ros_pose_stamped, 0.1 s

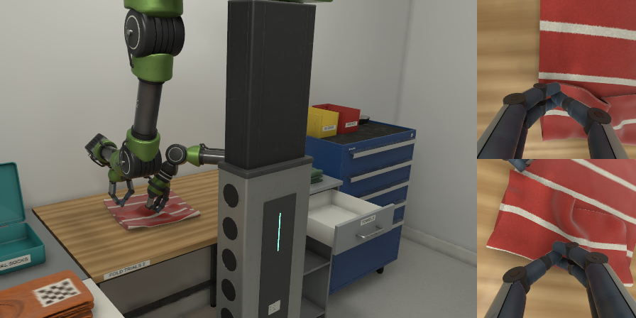R 386 61 861, 42 -8 -90, 22 -96 19, 0, tips 0 -1 143, 12 3 146, -12 4 145. L 520 126 858, 0 0 -100, -18 -98 0, 0, tips 0 1 143, 12 -3 145, -12 -3 145. Base. Camera -926 799 1497, 73 -63 -28, -65 -76 3
right_pose: {position: {x: 0.3865, y: 0.0612, z: 0.8610}, orientation: {x: 0.967, y: 0.130, z: 0.208, w: 0.071}}
right_gripper: {position: 0.0000}
right_thumb: {thumb_x: 0.0000, thumb_y: -0.0006, thumb_z: 0.1430}
right_index: {index_x: 0.0115, index_y: 0.0027, index_z: 0.1457}
right_middle: {middle_x: -0.0115, middle_y: 0.0038, middle_z: 0.1448}
left_pose: {position: {x: 0.5197, y: 0.1258, z: 0.8579}, orientation: {x: 0.996, y: -0.089, z: -0.002, w: 0.002}}
left_gripper: {position: 0.0000}
left_thumb: {thumb_x: 0.0000, thumb_y: 0.0013, thumb_z: 0.1427}
left_index: {index_x: 0.0115, index_y: -0.0031, index_z: 0.1449}
left_middle: {middle_x: -0.0115, middle_y: -0.0029, middle_z: 0.1452}
base: {forward: 0.0000, left: 0.0000, turn_left: 0.000}

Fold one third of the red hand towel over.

right_pose: {position: {x: 0.3994, y: 0.0296, z: 0.8633}, orientation: {x: 0.985, y: 0.071, z: 0.155, w: 0.041}}
right_thumb: {thumb_x: 0.0000, thumb_y: -0.0031, thumb_z: 0.1440}
right_index: {index_x: 0.0115, index_y: 0.0036, index_z: 0.1456}
right_middle: {middle_x: -0.0115, middle_y: 0.0066, middle_z: 0.1459}
left_pose: {position: {x: 0.5154, y: 0.1252, z: 0.8543}, orientation: {x: 0.996, y: -0.090, z: -0.002, w: 0.002}}
left_thumb: {thumb_x: 0.0000, thumb_y: -0.0045, thumb_z: 0.1398}
left_index: {index_x: 0.0115, index_y: 0.0018, index_z: 0.1424}
left_middle: {middle_x: -0.0115, middle_y: 0.0025, middle_z: 0.1428}
base: {forward: -0.0001, left: 0.0000, turn_left: 0.000}
